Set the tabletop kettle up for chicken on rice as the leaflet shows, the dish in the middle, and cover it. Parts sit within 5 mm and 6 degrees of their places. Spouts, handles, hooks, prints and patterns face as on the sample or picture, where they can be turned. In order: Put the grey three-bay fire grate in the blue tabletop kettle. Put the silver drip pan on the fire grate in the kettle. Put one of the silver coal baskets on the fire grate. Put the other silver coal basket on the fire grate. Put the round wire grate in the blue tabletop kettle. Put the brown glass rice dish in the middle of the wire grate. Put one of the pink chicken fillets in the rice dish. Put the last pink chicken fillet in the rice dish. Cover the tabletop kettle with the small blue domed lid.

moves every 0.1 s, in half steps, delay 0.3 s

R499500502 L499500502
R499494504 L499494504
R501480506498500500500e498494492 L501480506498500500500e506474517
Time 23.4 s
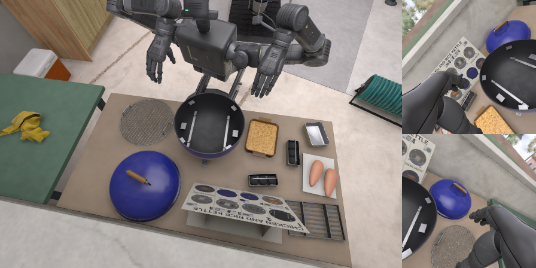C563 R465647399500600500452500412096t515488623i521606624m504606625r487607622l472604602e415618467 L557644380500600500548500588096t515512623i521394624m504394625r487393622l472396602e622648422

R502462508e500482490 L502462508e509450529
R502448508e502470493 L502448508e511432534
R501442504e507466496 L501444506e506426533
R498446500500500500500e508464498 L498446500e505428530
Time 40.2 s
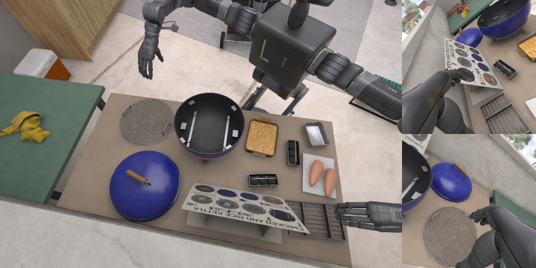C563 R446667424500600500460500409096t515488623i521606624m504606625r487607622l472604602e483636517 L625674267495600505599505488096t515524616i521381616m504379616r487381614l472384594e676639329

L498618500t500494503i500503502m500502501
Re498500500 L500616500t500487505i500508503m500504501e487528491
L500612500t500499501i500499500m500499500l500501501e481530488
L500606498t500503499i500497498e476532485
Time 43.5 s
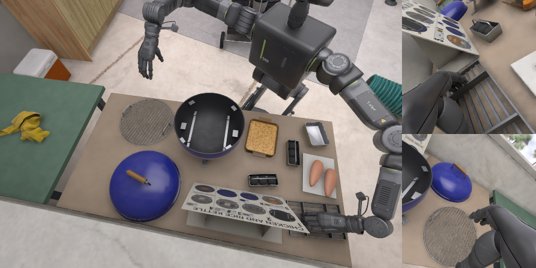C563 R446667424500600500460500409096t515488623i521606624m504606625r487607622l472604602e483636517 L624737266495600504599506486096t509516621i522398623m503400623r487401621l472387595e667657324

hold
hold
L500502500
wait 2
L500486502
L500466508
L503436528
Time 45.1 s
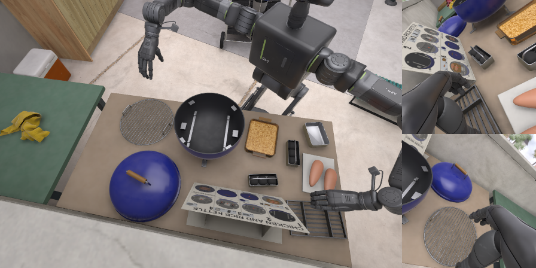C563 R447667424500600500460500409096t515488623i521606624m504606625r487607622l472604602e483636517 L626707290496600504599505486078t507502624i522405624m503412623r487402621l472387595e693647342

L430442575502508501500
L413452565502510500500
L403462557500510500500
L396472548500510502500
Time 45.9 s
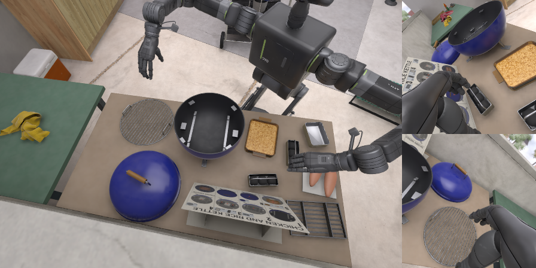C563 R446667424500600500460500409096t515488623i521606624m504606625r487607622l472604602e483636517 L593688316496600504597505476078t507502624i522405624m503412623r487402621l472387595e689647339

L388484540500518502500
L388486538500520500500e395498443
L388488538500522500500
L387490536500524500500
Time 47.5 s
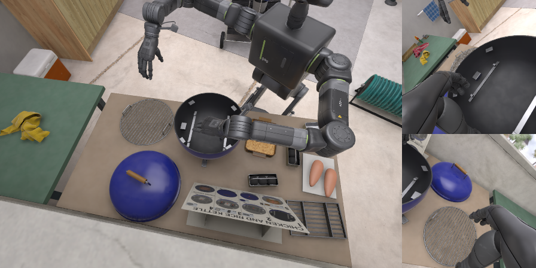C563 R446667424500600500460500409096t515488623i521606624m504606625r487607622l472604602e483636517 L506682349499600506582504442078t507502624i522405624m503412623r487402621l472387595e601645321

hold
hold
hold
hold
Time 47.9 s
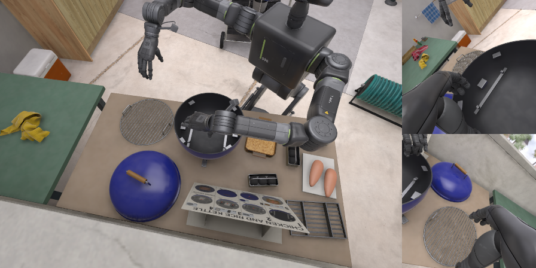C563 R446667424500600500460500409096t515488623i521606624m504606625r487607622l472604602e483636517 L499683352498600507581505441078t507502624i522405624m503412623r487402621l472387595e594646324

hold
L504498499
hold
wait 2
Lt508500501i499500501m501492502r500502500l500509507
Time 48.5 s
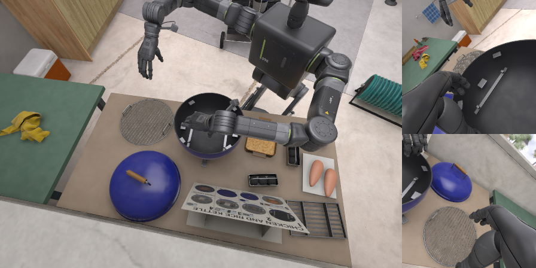C563 R446667424500600500460500409096t515488623i521606624m504606625r487607622l472604602e483636517 L500682352498600507581506441078t507502624i522405624m503412623r487402621l472387595e595646324

Lt508506501i499494501m501489501r500496500l500510508
Lt507510499i499492501m501485501r500490500l500505504
Lt502514495i500485495m500484498r500485497l500496497
Lt501515493i500485492m500482494r500486494l500489492
Lt500517491i500479488m500481490r500487492l499486488
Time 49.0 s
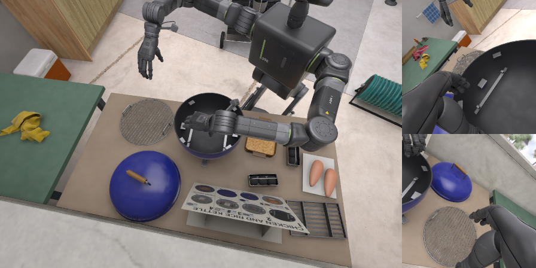C563 R446667424500600500460500409096t515488623i521606624m504606625r487607622l472604602e483636517 L500682352498600506581505441096t515510624i521398625m504399625r487395621l472395602e595646324

Lt498519487i500485489m500484489r500487491l498485485
Lt500514489i500487489m500486489r500485489
hold
Lt501503496i500495496r500494495l498495494
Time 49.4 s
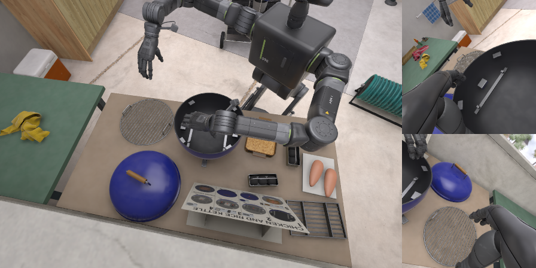C563 R446667424500600500460500409096t515488623i521606624m504606625r487607622l472604602e483636517 L500682352498600506581505441096t514531612i521376612m504376614r487378612l471381590e595646324

L505500497t500497503i500502502m500503503r500505504l501504504
L518498489t500490508i500508508m500510509r500512509l501506506
L536494477500498500500t500488509i500511509m500512509r500512509
L560490460500494500500t500492506i500503502m500501500r500503503l500499500
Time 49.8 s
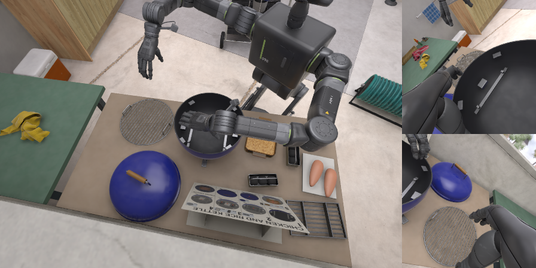C563 R446667424500600500460500409096t515488623i521606624m504606625r487607622l472604602e483636517 L500682352498600506581505441096t515534609i521372609m504372610r487373608l471381590e595646324

L578488448500492500500t500493504i500504501m500501499r500502501l500499499
L590486441500490500500t500503498i500504503m500503503r500502501l500501500e596492470
L594486438500490500500t500503498i500502502m500503503
L596484437500490500500t500501499i500502502m500503503r500501501l500501501
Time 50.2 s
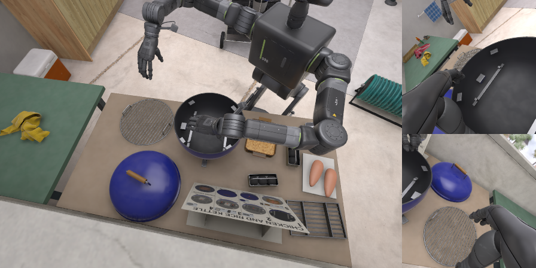C563 R446667424500600500460500409096t515488623i521606624m504606625r487607622l472604602e483636517 L512680343497600506583506445096t515523617i521380614m504379615r487381614l472384593e606646319

L594486438500490498500t500497502m500501500
L593486436500490498500t500490505i500506503m500504502
L594484438500492498500t500500501i500501501m500501501e588494499
L596486437500492500500t500497501i500501500e585494504
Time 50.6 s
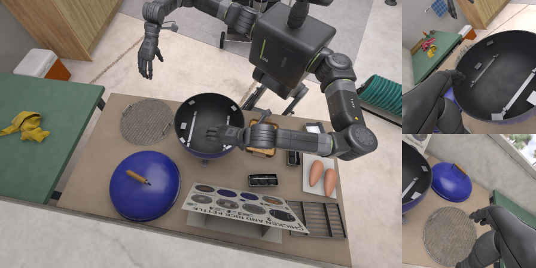C563 R446667424500600500460500409096t515488623i521606624m504606625r487607622l472604602e483636517 L529678332497600506587506450096t515524616i521383617m504382618r487382615l472386595e626645315

L594486438500490500500t500503499i500498500e582496509
L593488436502490500500t500502499i500499500e577500512
L595488435502490500500i500499500e574500515
L593490436500490500500e570502518
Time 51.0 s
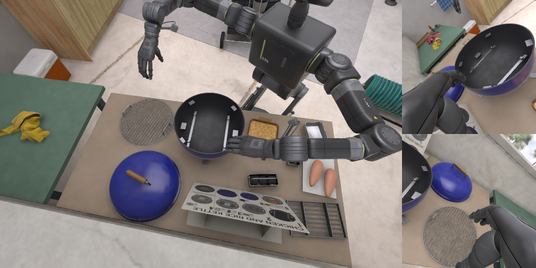C563 R446667424500600500460500409096t515488623i521606624m504606625r487607622l472604602e483636517 L548675319497600505590505456096t515520618i521384618m504383619r487382615l472386595e644645316

L594492438500490498500e567500521
L595496435500490498500
L595498435500492498500
L594502438500492500500
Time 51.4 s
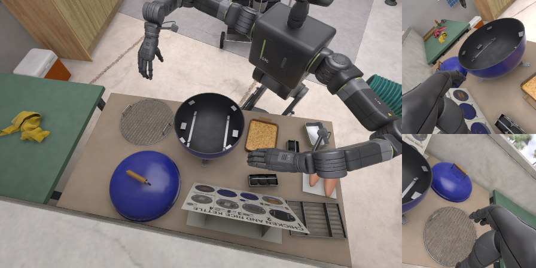C563 R446667424500600500460500409096t515488623i521606624m504606625r487607622l472604602e483636517 L567673307496600506593506463096t515523617i521383618m504383619r487382615l472386595e659645320

L592508438500490500500
L592520438500490500500
L588534439500490498500
L583550445500488498500
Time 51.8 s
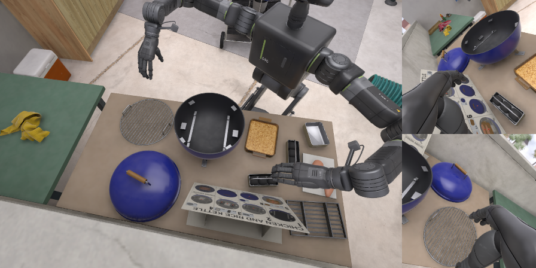C563 R446667424500600500460500409096t515488623i521606624m504606625r487607622l472604602e483636517 L586673294496600505595506469096t515523617i521383618m504383619r487382615l472386595e670646325

L576564448500488498500
L567576455500490500500
L558588461500490500500
L553596464500490500500
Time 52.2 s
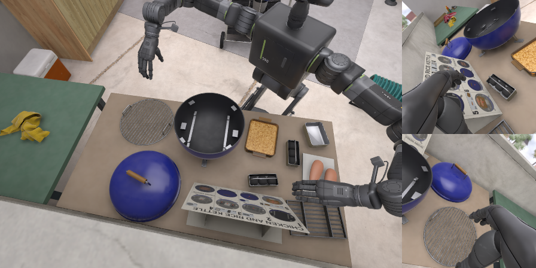C563 R446667424500600500460500409096t515488623i521606624m504606625r487607622l472604602e483636517 L603682282496600505597505476096t515523617i521383618m504383619r487382615l472386595e676648328

L550596467498490499500
L548596468498490499500
L548596468500490500500
L544592471500492500500
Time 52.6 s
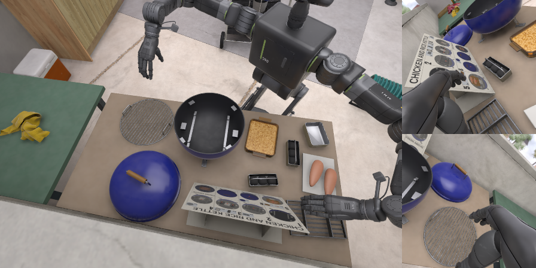C563 R446667424500600500460500409096t515488623i521606624m504606625r487607622l472604602e483636517 L615701274495600505598505483096t515523617i521383618m504383619r487382615l472386595e679650330

L541588474498492500500e483514490
L527570483498494500500
L514548490
L504526499
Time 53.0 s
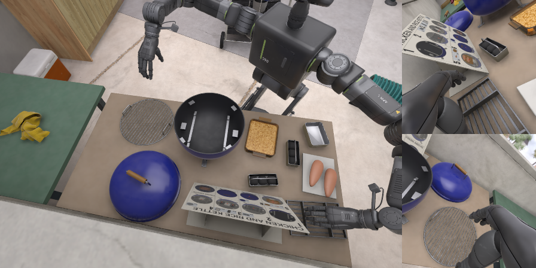C563 R446667424500600500460500409096t515488623i521606624m504606625r487607622l472604602e483636517 L625722268495600504599506490096t515523617i521383618m504383619r487382615l472386595e676653329

L500510500
hold
hold
hold
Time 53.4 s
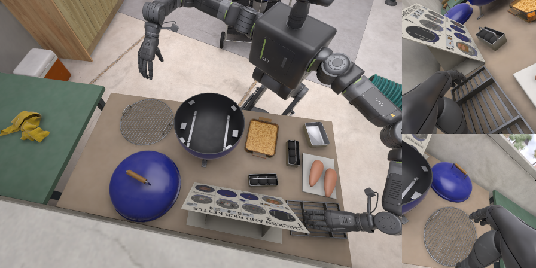C563 R446667424500600500460500409096t515488623i521606624m504606625r487607622l472604602e483636517 L626726267495600504599506491096t515523617i521383618m504383619r487382615l472386595e674655328

hold
L499498502
L497498503
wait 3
L500516500
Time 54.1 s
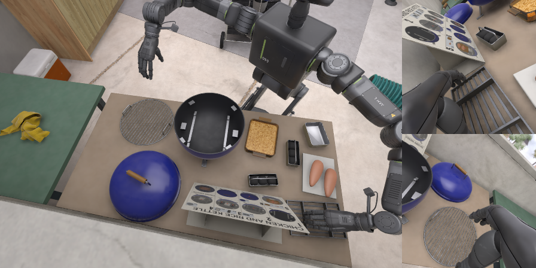C563 R446667424500600500460500409096t515488623i521606624m504606625r487607622l472604602e483636517 L625726267495600504599506491096t515523617i521383618m504383619r487382615l472386595e675655328

L500534500502500500500
L500544500
L500540500
L500532500
L498524500
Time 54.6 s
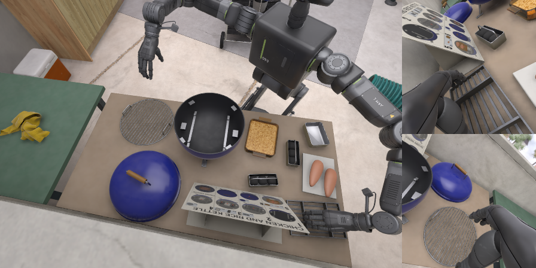C563 R446667424500600500460500409096t515488623i521606624m504606625r487607622l472604602e483636517 L625732267495600505599506491096t515523617i521383618m504383619r487382615l472386595e672657327

L500514500
hold
hold
hold
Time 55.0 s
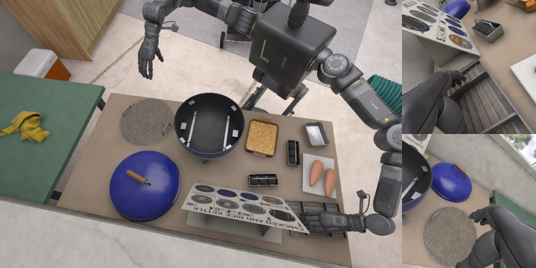C563 R446667424500600500460500409096t515488623i521606624m504606625r487607622l472604602e483636517 L625737267495600505599505491096t515523617i521383618m504383619r487382615l472386595e670659326

Lt491498501i501508504m500510504r500511505
Lt492488505i501513505m500513503r500513505
Lt494487505i501513504m500514502r500513504
Lt500486505i500513504m500513502r500511503
Lt501489503i500514503m500513501r500508502
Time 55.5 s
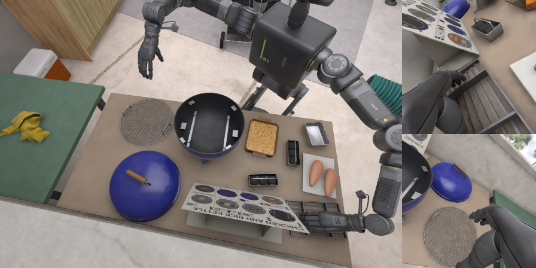C563 R446667424500600500460500409096t515488623i521606624m504606625r487607622l472604602e483636517 L625737267495600505599505491096t509520619i522390621m504391622r487391619l472386595e670659326

Lt500489503i500514503m500513501r500512502
Lt500486503m500514500r500514502
Lt500484503i500510502m499513500r500514501
Lm499513500r500514501
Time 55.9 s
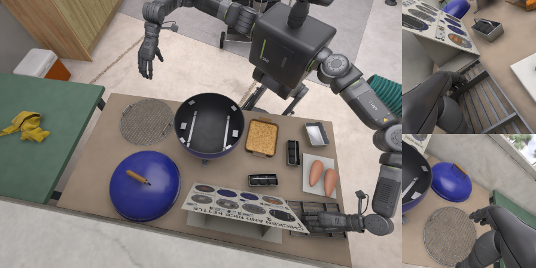C563 R446667424500600500459500409096t515488623i521606624m504606625r487607622l472604602e483636517 L625737267495600505599506490096t508515621i522397623m504398623r487398621l472386595e670659326

Lt499484503m500514500
Lt498485503
hold
hold
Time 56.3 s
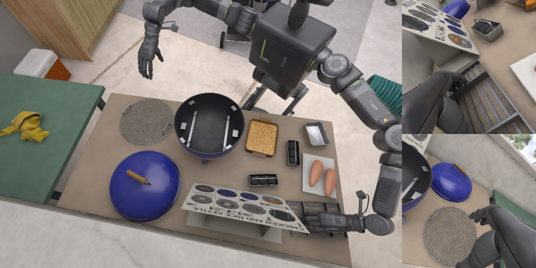C563 R446667424500600500460500409096t515488623i521606624m504606625r487607622l472604602e483636517 L625737267495600505599506490096t510515621i522398623m503399623r487400621l472386595e670659326

L500494502
L500486500
L500480500
L498474500
hold
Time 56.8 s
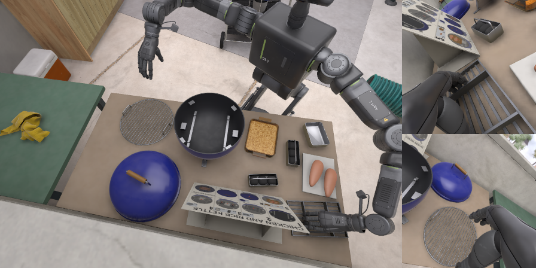C563 R446667424500600500460500409096t515488623i521606624m504606625r487607622l472604602e483636517 L625736267495600505599505490096t511516621i522398623m503400623r487401621l472386595e671659326

L500482500
hold
hold
hold
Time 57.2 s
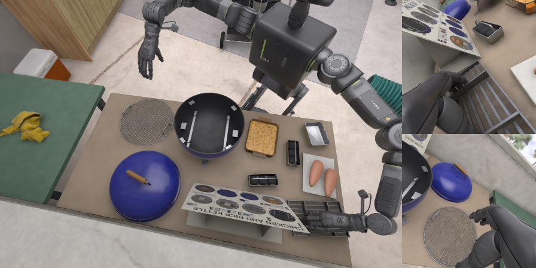C563 R447667424500600500460500409096t515488623i521606624m504606625r487607622l472604602e483636517 L625734267495600505599505491096t511516621i522398624m503400623r487401621l472386595e672658327

L496500501499500496500
L496504501498500492500
L494506501498500492500
L496506501500500492500
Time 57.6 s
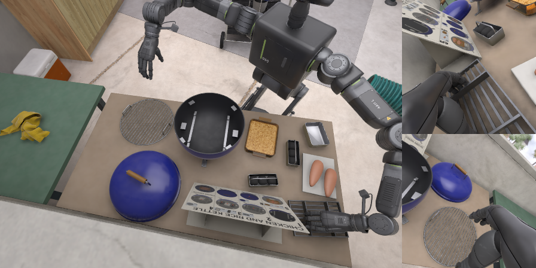C563 R446667424500600500460500409096t515488623i521606624m504606625r487607622l472604602e483636517 L625733267496600505599505491096t511516621i522400624m503401624r487403622l472386595e672658326

hold
hold
L500496500
hold
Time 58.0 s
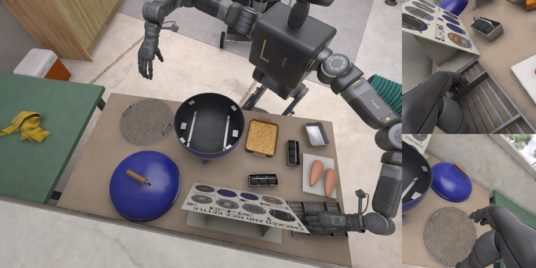C563 R446667424500600500460500409096t515488623i521606624m504606625r487607622l472604602e483636517 L625735267503600505600498491096t511516621i522400624m503401624r487403622l472386595e670658326

hold
Lt503502499i501488496m500488498r499490498
Lt504503499i502487496m500486498r499487497
Lt505504499i502487496m500486498r498487497
L500506502t503502500i502487494m500486496r499487495
Lt500500501i500492496m501492499r500491497
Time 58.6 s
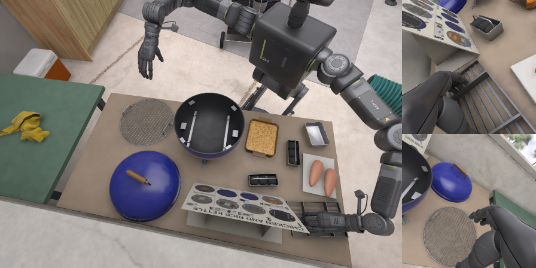C563 R447667424500600500460500409096t515488623i521606624m504606625r487607622l472604602e483636517 L625734267502600505600498491096t513518620i523391621m503393623r486395621l472386595e671658326

L500504502t499497501i499496498m501496500
Lt499496502i499501501m501499502r500497500
Lm500498501r500497500
Lt500494502i499500500m500497500r500497499
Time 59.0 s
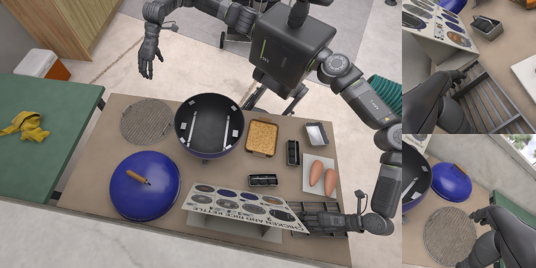C563 R446667424500600500460500409096t515488623i521606624m504606625r487607622l472604602e483636517 L625735267502600505600499491096t515518621i524380617m504380621r486382616l472386595e670658326

Lt500493503i500499500m500496500r500497499
Lt500490503
Lt501489504i500498500m500498500
Lt502490503
L500502502499498502500t505491503
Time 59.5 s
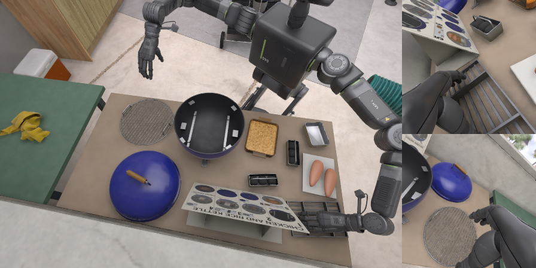C563 R447667424500600500460500409096t515488623i521606624m504606625r487607622l472604602e483636517 L625735267502600505600498491096t515516622i523380617m504376621r486378616l472386595e671658326

L509506504499496506500t508491503
L516510504500496508500t507492503
L516514504500496508500t507494502
L511512502499496506500t502496501
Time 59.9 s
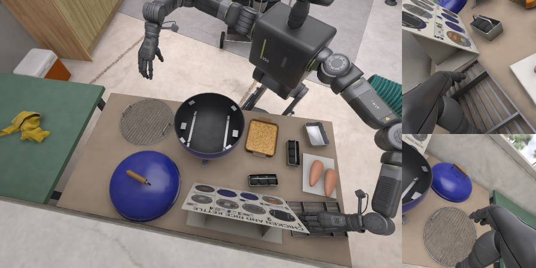C563 R447667424500600500460500409096t515488623i521606624m504606625r487607622l472604602e483636517 L626735267501600504600500492096t519512623i523380617m504375621r486378615l472386595e672658326

L506508501
Lt500498500
hold
Li500496497
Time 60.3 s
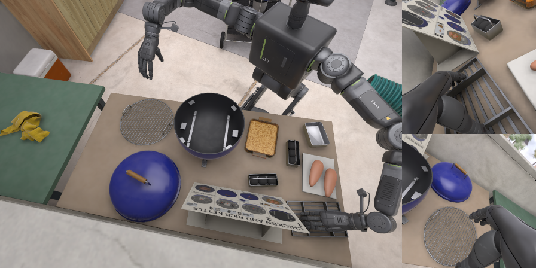C563 R446667424500600500459500409096t515488623i521606624m504606625r487607622l472604602e483636517 L628737268496600504600504494096t524507625i523380617m504375621r486378615l472386595e673658327

Lt503502500i499507504m500509503r501507503
Lt505498500i498510505m500514505r502512505
Lt505487502i500502501m500513504r501511505
Lt504480502i499511505m500510502
Lt502479502i499512506m500507501r500504501
